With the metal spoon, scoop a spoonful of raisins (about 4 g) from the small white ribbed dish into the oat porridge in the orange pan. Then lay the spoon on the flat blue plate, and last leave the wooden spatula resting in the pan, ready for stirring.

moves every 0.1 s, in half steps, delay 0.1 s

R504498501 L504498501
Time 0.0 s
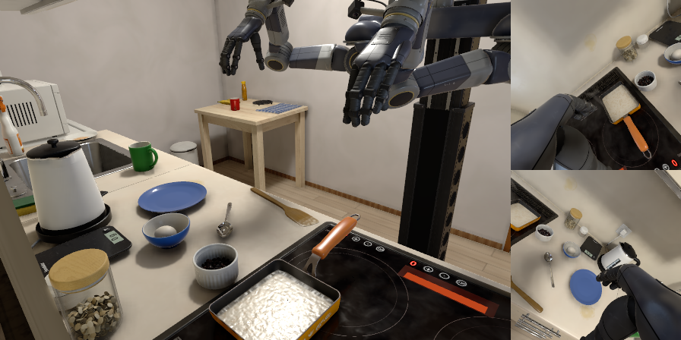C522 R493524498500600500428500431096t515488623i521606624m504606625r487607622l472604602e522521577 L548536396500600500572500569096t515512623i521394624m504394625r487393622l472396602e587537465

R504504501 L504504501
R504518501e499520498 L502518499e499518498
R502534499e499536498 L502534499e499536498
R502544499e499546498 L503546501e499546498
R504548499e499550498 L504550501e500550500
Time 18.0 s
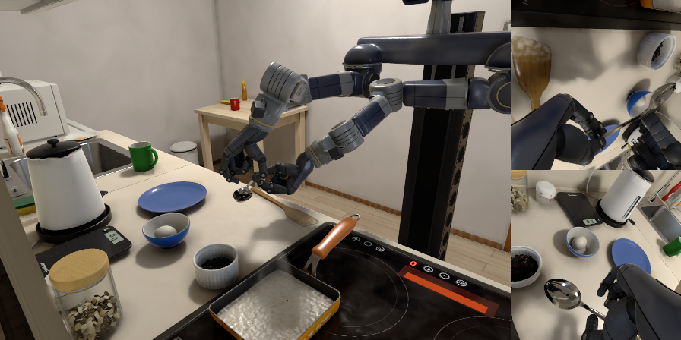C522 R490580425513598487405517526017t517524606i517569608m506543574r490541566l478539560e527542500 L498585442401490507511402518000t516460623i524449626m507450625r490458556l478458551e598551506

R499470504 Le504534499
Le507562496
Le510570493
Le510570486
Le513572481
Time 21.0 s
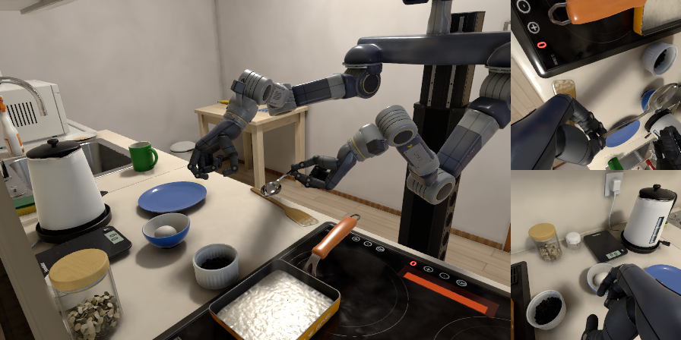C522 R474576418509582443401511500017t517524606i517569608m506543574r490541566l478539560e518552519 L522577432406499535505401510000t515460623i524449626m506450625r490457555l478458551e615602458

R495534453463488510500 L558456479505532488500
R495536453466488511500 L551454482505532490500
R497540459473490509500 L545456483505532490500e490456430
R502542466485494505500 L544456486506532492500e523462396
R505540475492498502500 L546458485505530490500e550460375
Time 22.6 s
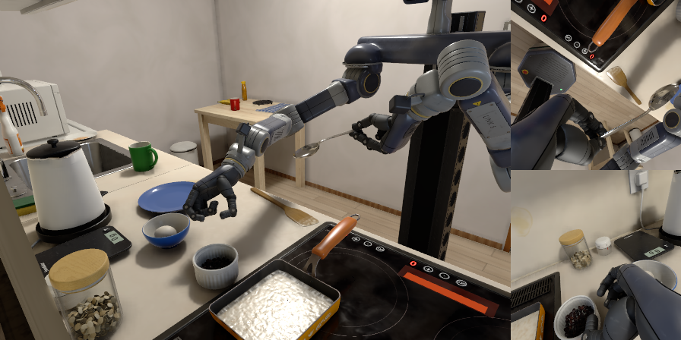C522 R472591401510562422401500487017t517524606i517569608m506543574r490541566l478539560e523569518 L552553423447510584486401502000t515460623i524449626m506450625r490457555l478458551e630570405

hold
L501500504
L499500504
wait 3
Ri500501501m500500501
Rt500496507i500506509m499501509
Rt501485515i501519516m498508528 Lt501462478m498519488
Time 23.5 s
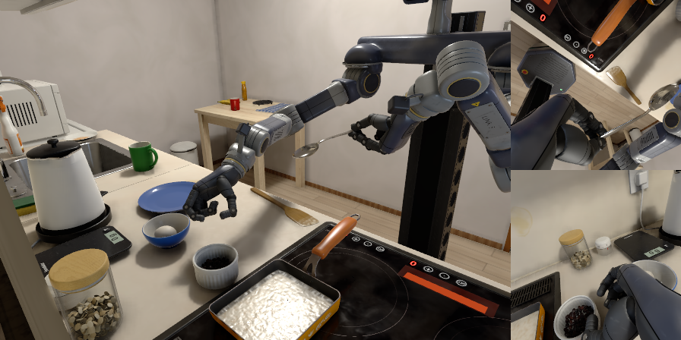C522 R472591401510562422401500487017t517524606i517570608m506543574r490541566l478539560e523569518 L551553423447510584486401502000t515460623i524449626m506450625r490457555l478458551e629570405

Rt501473516i504529514m499535545
Rt498471509i504525506m500556539
Rt498480502i506512501m500548520
Rt498491500i504505500m502530504
Rt499496499i502503500m501513500
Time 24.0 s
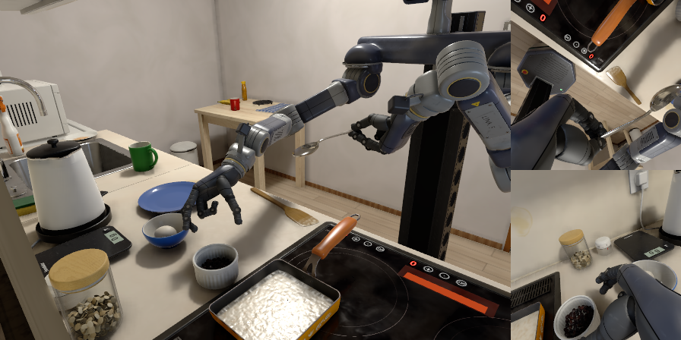C522 R472591401510562422401500487091t516492624i521602625m505594625r490541566l478539560e523569518 L551553423447510584486401502000t515460623i524450626m507450625r490457555l478458551e629570405

hold
Ri500501500
R504502499
R504508494
R504520486
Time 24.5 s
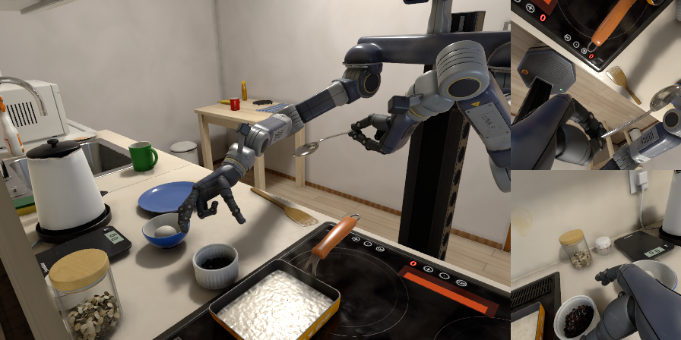C522 R472591401510562422401500487096t515488623i523605624m506606625r490541566l478539560e523569518 L551553423447510584486401502000t515460623i524450626m507450625r490457555l478458551e629570405

R505532475 L503498501
R507540470
R508538472
R507534475
R505530477
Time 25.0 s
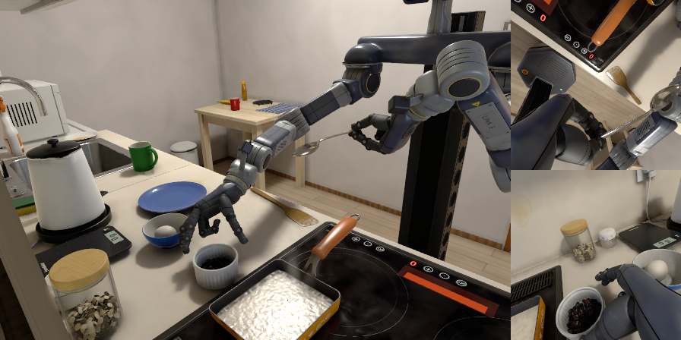C522 R473600395511562422401501487096t515488623i523606624m506606625r490541566l478539560e527571510 L552553423447510584486401502000t515460623i524450626m507450625r490457555l478458551e629570405

R505524482
R505514488
R504506494
hold
R503498503
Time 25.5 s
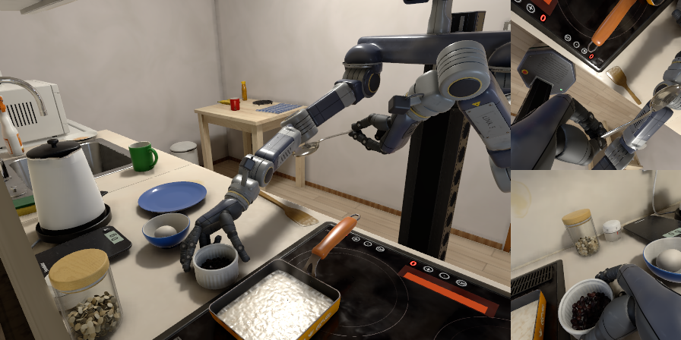C522 R474607389511562422401501487096t515488623i523606624m506606625r490541566l478539560e531571503 L552553423447510584486401502000t515460623i524450626m507450625r490457555l478458551e629570405

hold
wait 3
R504498507
hold
hold
hold
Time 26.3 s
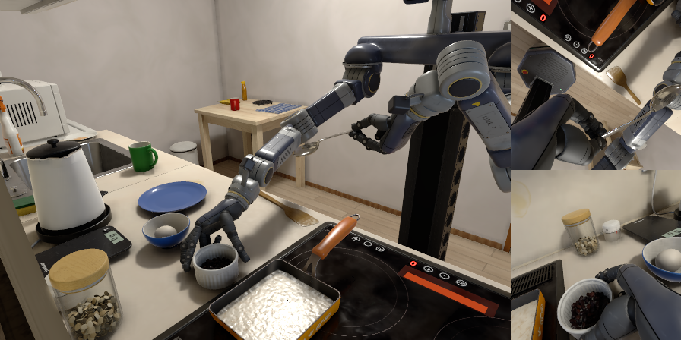C522 R474607390510562422401500487096t515488623i523606624m506606625r490541566l478539560e531571503 L552553423447510584486401502000t515460623i524450626m507450625r490457555l478458551e629570405

Rt500509502i500492501m500495500
hold
Ri500493500m500495500
Rt500499500i501500500m500495500
Rm500495500
Ri500500501m501495500
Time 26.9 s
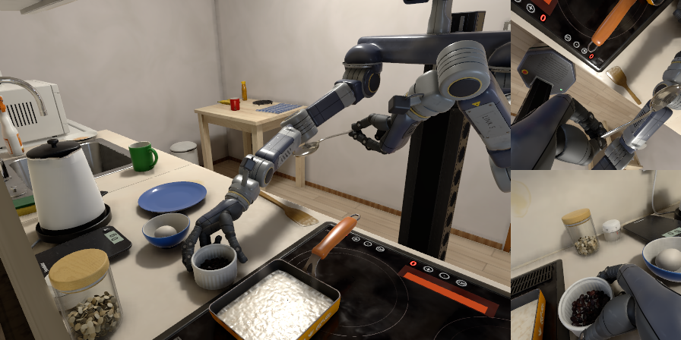C522 R474607390511562422401500487092t515493624i524600625m506600625r490541566l478539560e531571503 L552553423447510584486401502000t515460623i524450626m507450625r490457555l478458551e629570405

Rm501495500
Rm501500500
Rt500517503i499490501m500492500r500500499l501500499 Lt503462478m497520487
Rt501536503i499481502m499484499r500500497l501500497
Rt502551497i499474501m499476497
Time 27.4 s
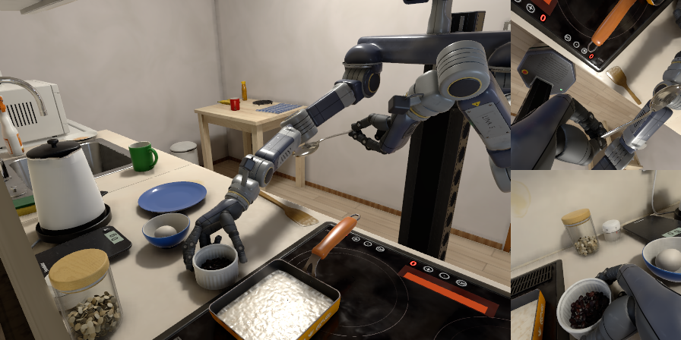C522 R474607390510562422401500487090t515493624i524600626m507596625r490541566l478539560e531571503 L552553423447510584486401502000t515460623i524450626m507450625r490457555l478458551e629570405

Rr500500497l501500497
Rt502547495i499475500m500476496r500500497l501500498
Rt502546495l500500498
R503498503r500500497l500500498
Rl500500498
hold
R504492505r500501498l500501498
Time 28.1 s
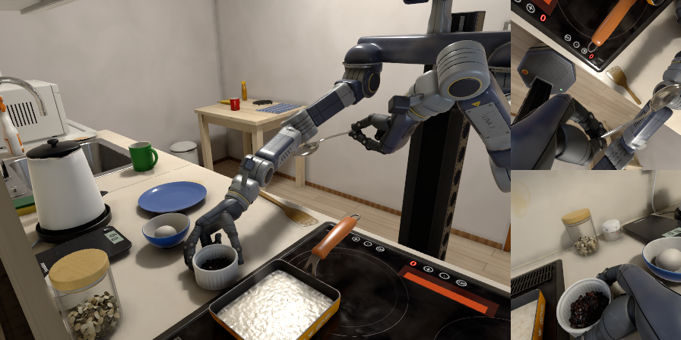C522 R474607390511562422401501487079t515500626i524595626m506593625r490540560l479540554e531571503 L552553423447510584486401502000t515461623i524450626m507450625r490457555l478458551e629570405

R507484508e490494509
R508466512
R512446517499498503500t504546495i498476500r500501499l500501499
R519436527499494504500
R525436538499490511500
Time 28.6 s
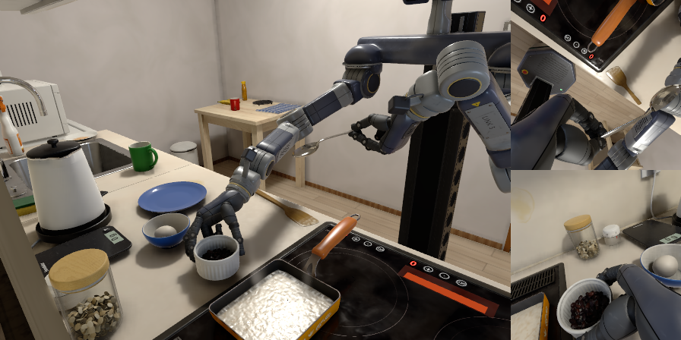C522 R475602391510562422401500487079t514500626i524595626m506593625r490541557l478541552e527570508 L551553423447510584486401502000t515461623i524450626m507450625r490457555l478458551e629570405

R529448545499486517500m500477497r499501499e474504563
R534468548499480521500
R534478548497476524500
R534482548498476526500
R534484548498476526500e489506564 L502498506501500497500
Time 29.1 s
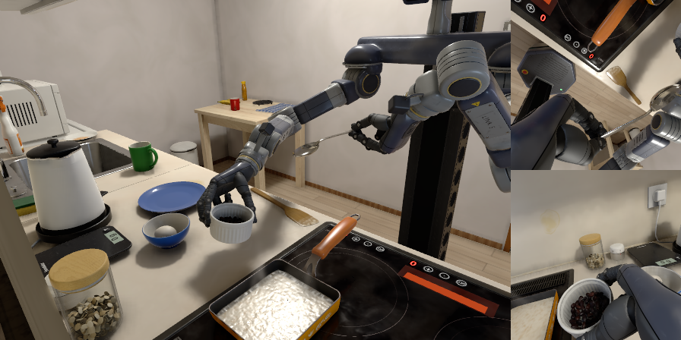C522 R483589403511563423405483472079t514500626i523595626m506593625r490542556l478542551e521573526 L552553423447510584486401502000t515461623i524450626m507450625r490457555l478458551e629570405

R534482548498476526500e489496563 L502496512501500496500
R532482548497478524500e491490562 L501494523501502491500e495486497
R532482548497476524500 L499490536503502484500e494476496
R534482546498476526500 L500488544504500480500e490470495
R534482546498476526500 L499486549504502480500e487470498
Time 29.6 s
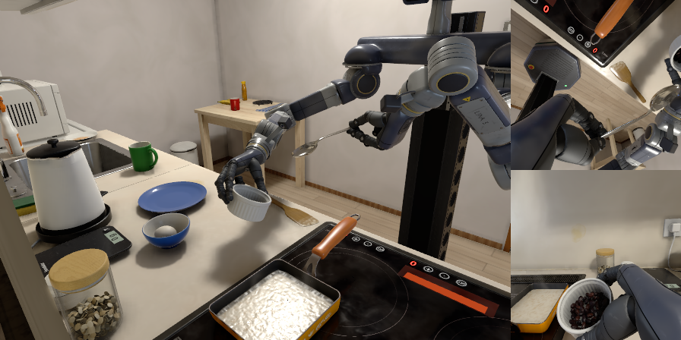C522 R491585415512564424419463455079t514500626i523595626m506593625r489542556l478542551e519572544 L551552427448512585480402501000t515461623i524450626m507450625r490457555l478458551e628567404

R534482548498476526500 L497486549505502477500i493522489m497520486e483466499
R532482548498478526500t505546496r500501499 L498486551505502477500e480468502
R534484546499478523500 L498486551505502477500e477468505
R532484542499478523500 L497488549505502477500e477470507
R526486536498482520500 L490498541504502480500e478474509
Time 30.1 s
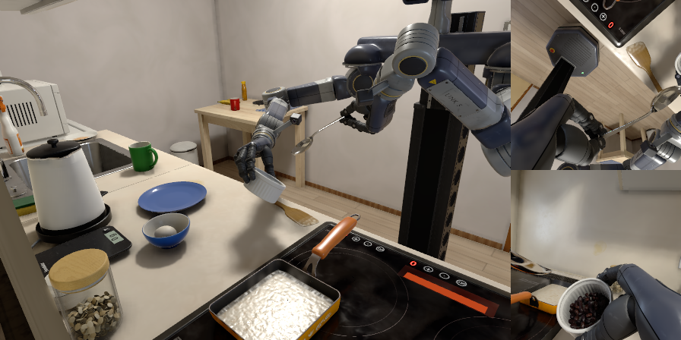C522 R500581429512566426444443440079t516500626i523594626m506592625r490543556l478542551e517558560 L550549442453519586457410497000t515461623i524450626m507450625r490457555l478458551e624559405

R521490525500488513500 L481512525503502484500e482474508
R513494513500494506500 L476522510503500491500e489478504
L478526497e497482499
R502498499500498500500 L482522491e499486498
Rt502547495 L491514492e497488499
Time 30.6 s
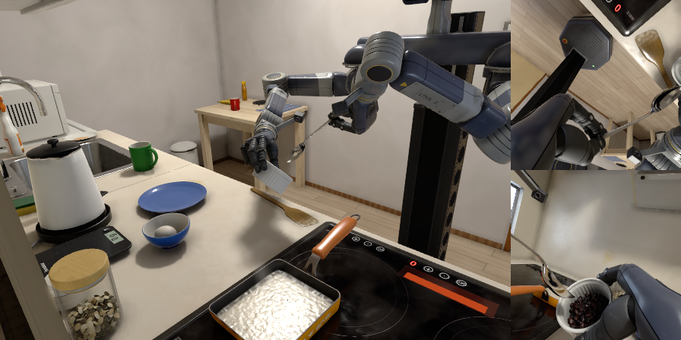C522 R504579435512567427457437435079t516499626i523594626m506592625r490543556l478542551e517548565 L545552448457522587446416495000t515461623i524450626m507450625r490457555l478458551e620553406

R504496501 L497506497e498494501
Le498496501
hold
hold
hold
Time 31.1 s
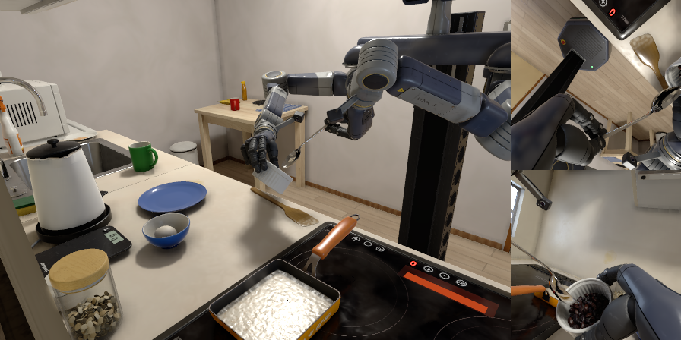C522 R504579435513567427458437435079t516500626i523594626m506592625r490543556l478542551e517547565 L542555446457522587446416495000t515461623i524450626m507450625r490457555l478458551e620551405

Rt501546495 L504500501
hold
R502498499
hold
R504498499
hold
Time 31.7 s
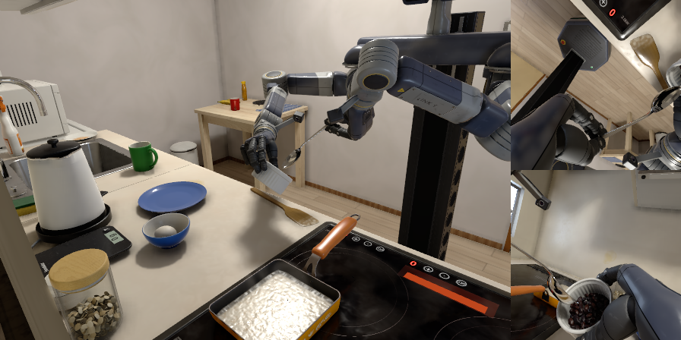C522 R504579435513567427458437435079t514499626i523594626m506592625r490543556l478542551e517547565 L542555446457522587446416495000t515461623i524450626m507450625r490457555l478458551e620551405

hold
R503494497497502505500 L494510496498500501500e498490501
R503492495496502508500 L487524492497498499500e500486500
R501494497496502508500 L484526490497498499500e493492504
R503496501497500509500 L484524490e488498508
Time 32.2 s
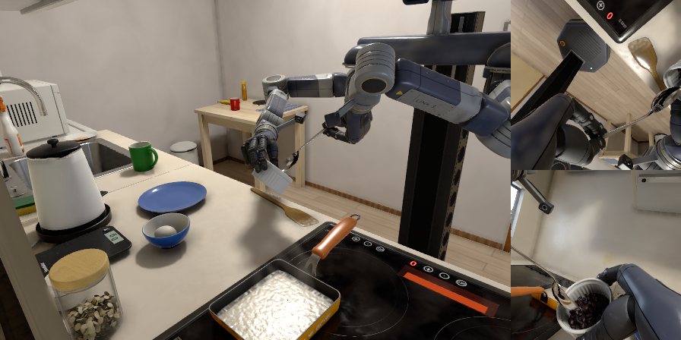C522 R504579434510566426459435436079t514499626i523594626m506592625r490543556l478542551e517551565 L541558445456523587446416495000t515461623i524450626m507450625r490457555l478458551e620550405

R505498503495500510500 L487522492499500503500
R504496501494500508500 L490518495
R504496501497500505500 L493514498497500505500
R504498501499500504500 L497512499
R504498501 L506512500495498510500
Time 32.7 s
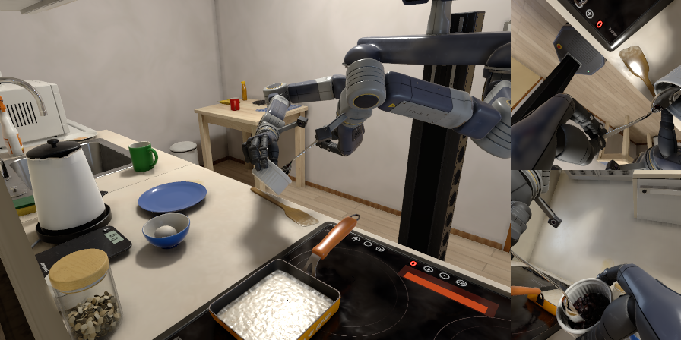C522 R504578434505564424464430438079t514499626i523594626m506592625r490543556l478542551e518558566 L536564444456524587447415496000t515461623i524450626m507450625r490457555l478458551e618550407

L509516503492498520500
L514526504488500527500
L514534504486500534500
L511538503483500539500
L509538501483500539500
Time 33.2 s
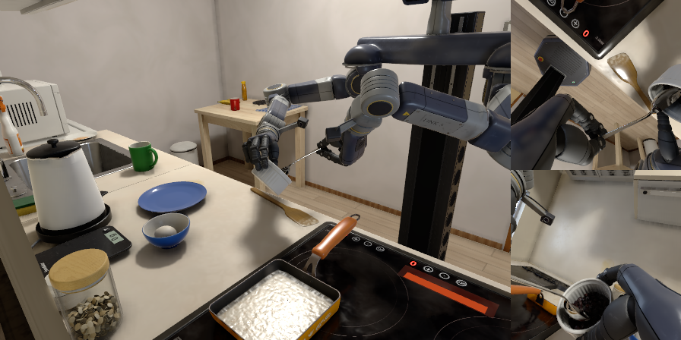C522 R504579434505564424464430439079t514499626i523594626m506592625r490543556l478542551e518558566 L537569444452522585462408503000t515461623i524450626m507450625r490457555l478458551e627558402

L504540501483500539500
L500544500481500540500
L495544497481500540500
L490542495483500539500
Rt504546496i498476500 L490532495487500531500
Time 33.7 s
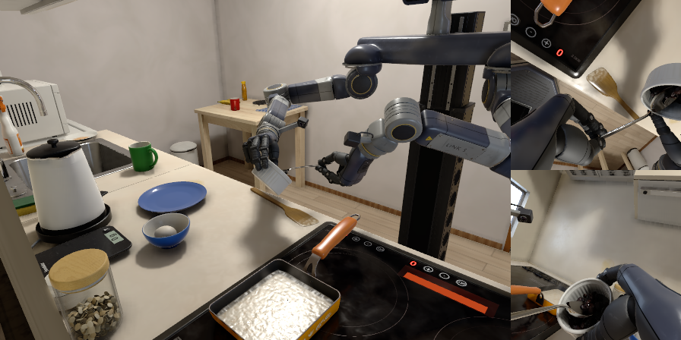C522 R504578434505564424464430438079t514499626i523594626m506592625r490543556l478542551e518558566 L537582444443516581502402521000t515461623i524450626m507450625r490457555l478458551e640574402

L492520496490500522500
L500506500
R503496501501500497500 L512494505
R501496502504500492500 L520486508
R500498500505500490500 L525482511
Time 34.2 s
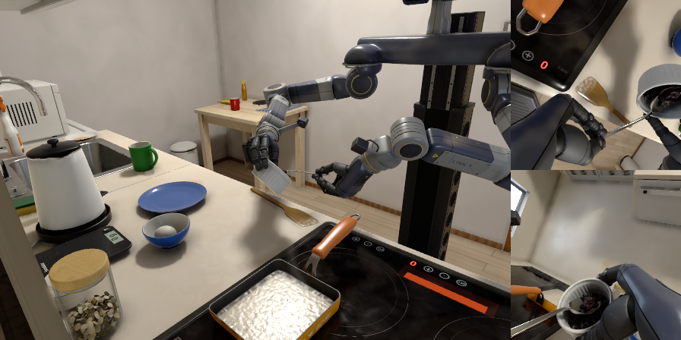C522 R504579434505565424464430438079t515499626i523594626m506592625r490543556l478542551e518558566 L535587443441512580519406528000t515461623i524450626m507450625r490457555l478458551e645581404

R502498499505500488500 L526480510499500498500
R502498499506500486500 L521480508501500497500
R500498500505502484500 L515480508501500497500
R498498501506504479500 L513480506501502497500
R501498502506508473500 L508476504503500495500
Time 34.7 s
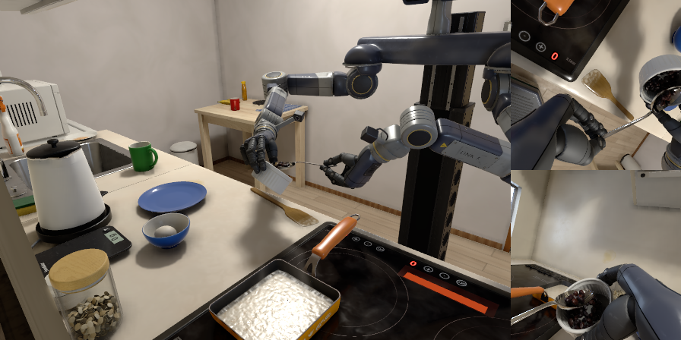C522 R504579433514567427455439435079t515499626i523594626m506592625r490543556l478542551e517547564 L541581445441512580517405527000t515461623i524450626m507450625r490457555l478458551e647580403

R501498502505512469500 L504472501504500492500
R501500502507514462500 L500470500504500492500
R499500503507518458500 L496470499504500492500
R499500503511522455500 L495468497505500490500e477466493
R503502503511522456500 L492470496505502490500e477464493
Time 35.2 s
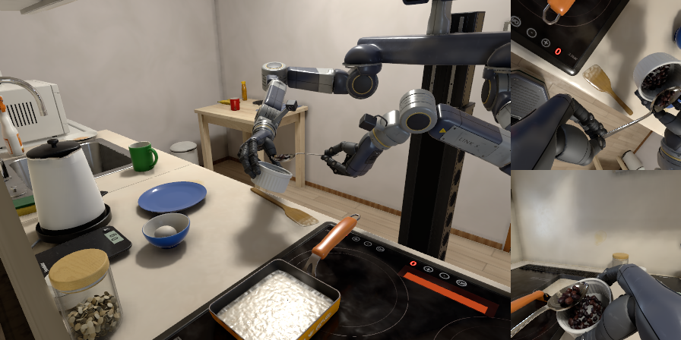C522 R503579434527565429430462439079t515499626i523594626m506592625r490543556l478542551e516539562 L541574446442514580511404524000t515461623i524450626m507450625r490457555l478458551e644575401

R504500501507514475500 L495482497503500495500
R503498501501504491500
R503496501t502546496 L503498501500500500500
L504498501
hold
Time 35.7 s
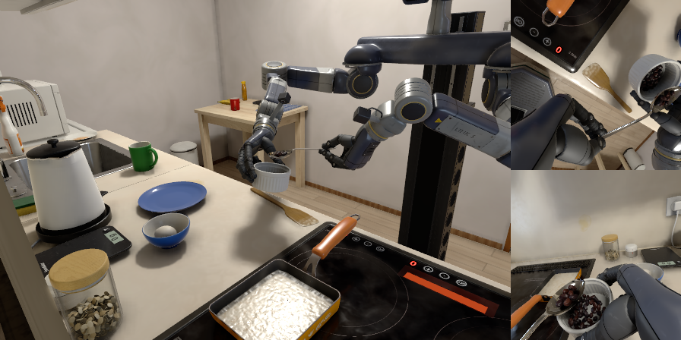C522 R503579434533562429418481445079t515499626i523594626m506592625r490543556l478542551e516538561 L540571445443515581506403522000t515461623i524450626m507450625r490457555l478458551e641570400

hold
hold
L504500499
hold
hold
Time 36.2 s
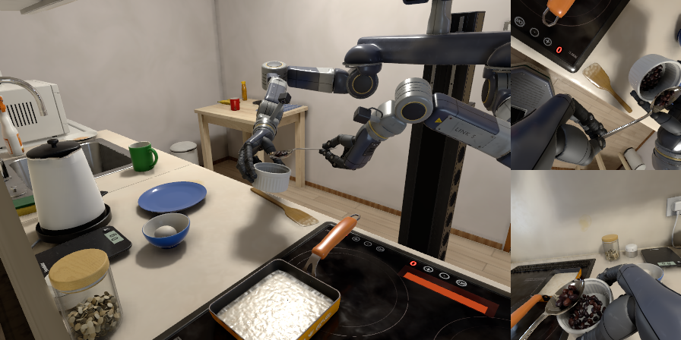C522 R503579434533562429418481445079t514499626i523594626m506592625r490543556l478542551e516538561 L540571445443515581506403522000t515461623i524450626m507450625r490457555l478458551e641570400

hold
R504498501495494518500 L511502507504500499500
R506496500493486536500 L520504510506500498500
R508496499490484541500 L523506512505500496500
R506496500489486539500 L522506510503500495500
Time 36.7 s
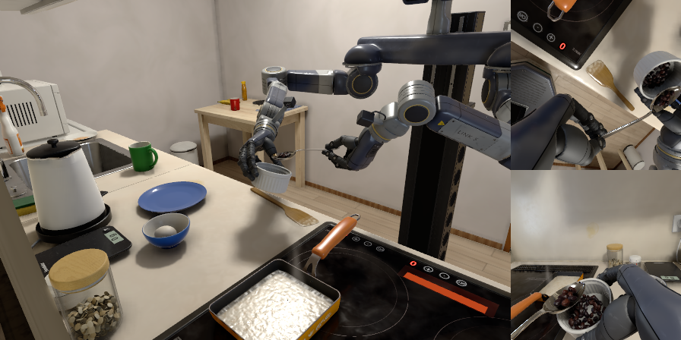C522 R503579434527565429427466441079t514499626i523594626m506592625r490543556l478542551e516542562 L543571446443513581504402519000t515461623i524450626m507450625r490457555l478458551e642571400

R504496501492488534500 L519508507502500493500
R504494501493490532500 L517510507504502492500
R506496500495492529500 L513508506504502492500t504462478i493520489
R506496500493492525500 L508502504502500493500
R504496501495494523500 L503498501502500493500
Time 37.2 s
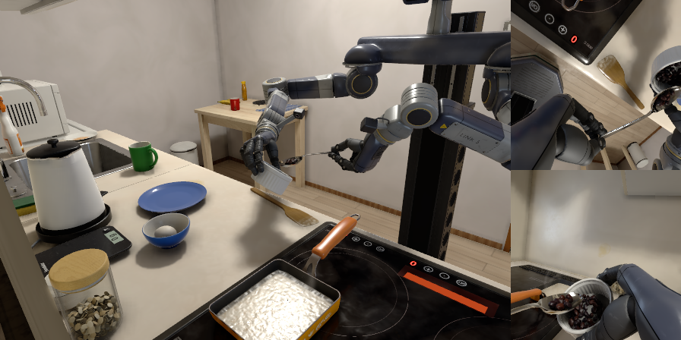C522 R504579433514566427448442438079t514499626i523594626m506592625r490543556l478542551e517553565 L546574448445515582497401516000t515461623i524450626m507450625r490457555l478458551e644573400

R503498503496496520500 L499498498504500492500
R505496503497496518500 L495496497504500492500
R504496501497496516500 L493494498504500492500
R504496501495498512500 L492494496505500490500
R504498501497498509500 L492494494505500490500
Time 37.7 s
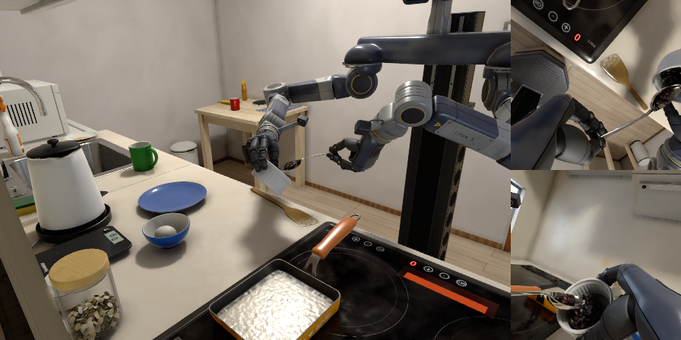C522 R504579433505565425462432438079t514499626i523594626m506592625r490543556l478542551e518558565 L545573447446516583490401512000t516461623i524450625m507450625r490457555l478458551e641570400

R504498501
hold
L503498501
hold
hold
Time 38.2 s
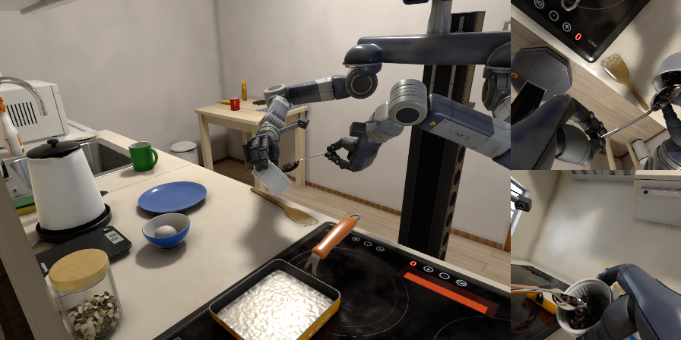C522 R504579433504565424464430438079t514499626i523594626m506592625r490543556l478542551e519559566 L544573447447516583486402510000t516461623i524450625m507450625r490457555l478458551e638569400

R504496501499500503500 L492490494505500488500
R505496503 L480482490508500479500
L476484491508500480500
L481490493506500487500
L488496495504498492500
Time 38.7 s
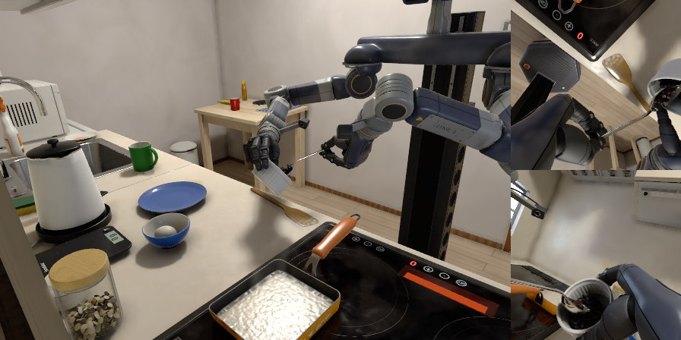C522 R504579434503565424465429439079t514499626i523594626m506592625r490543556l478542551e519560566 L539570445449519584473404505000t516461623i524450625m507450625r490457555l478458551e631563401

L492498496
L497502499499500503500
L502508499496500508500
L504518501493500517500e521516493
L503526501489500525500
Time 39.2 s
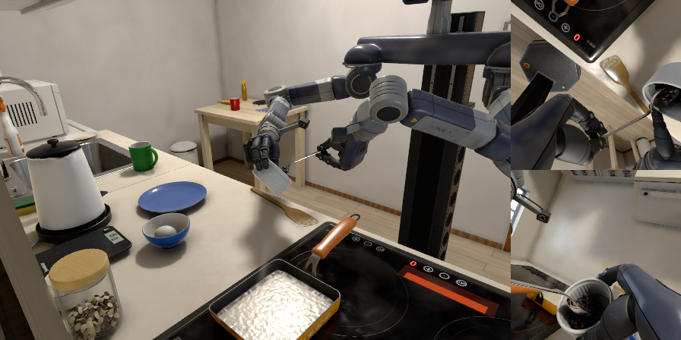C522 R504579434503565424465429439079t514499626i523594626m506592625r490543556l478542551e519560566 L537572444448519583475403506000t516461623i524450625m507450625r490457555l478458551e629562402

L502536499485500532500
L502538499484500535500
L502524499490500522500
hold
hold
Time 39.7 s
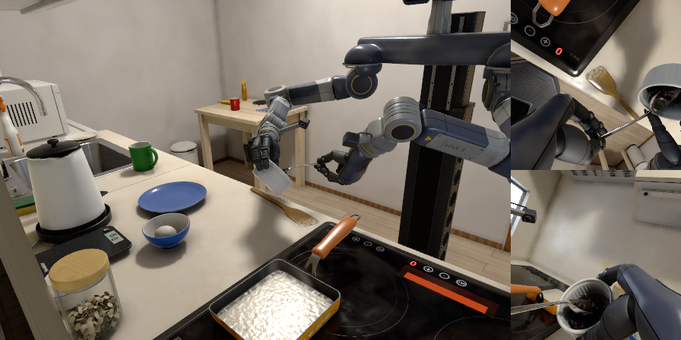C522 R504579434503565424465429439079t514499626i523594626m506592625r490543556l478542551e519560566 L537579444444515582498401516000t516461623i524450625m507450625r490457555l478458551e638572402

hold
hold
hold
hold
hold
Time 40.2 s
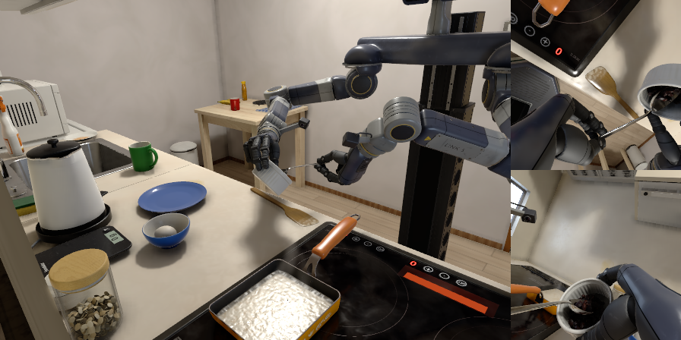C522 R504579434503565424465429439079t514499626i523594626m506592625r490543556l478542551e519560566 L537579444444515582498401516000t516461623i524450625m507450625r490457555l478458551e638572402

hold
hold
hold
hold
hold
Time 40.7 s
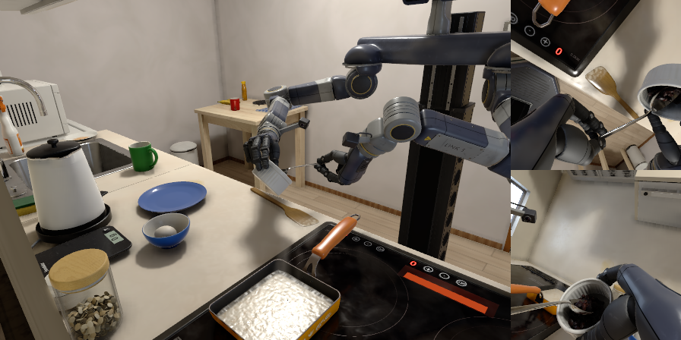C522 R504579434503565424465429439079t514499626i523594626m506592625r490543556l478542551e519560566 L537579444444515582498401516000t516461623i524450625m507450625r490457555l478458551e638572402

hold
hold
hold
hold
hold
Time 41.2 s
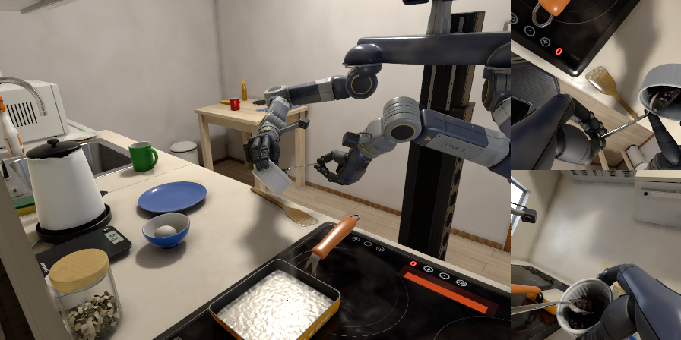C522 R504579434503565424465429439079t514499626i523594626m506592625r490543556l478542551e519560566 L537579444444515582498401516000t516461623i524450625m507450625r490457555l478458551e638572402

hold
hold
hold
hold
hold
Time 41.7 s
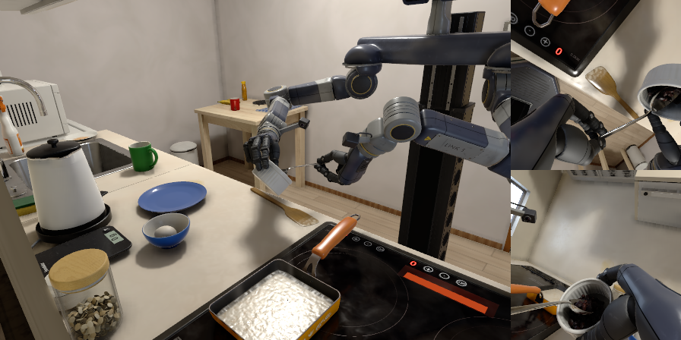C522 R504579434503565424465429439079t514499626i523594626m506592625r490543556l478542551e519560566 L537579444444515582498401516000t516461623i524450625m507450625r490457555l478458551e638572402

hold
hold
hold
hold
hold
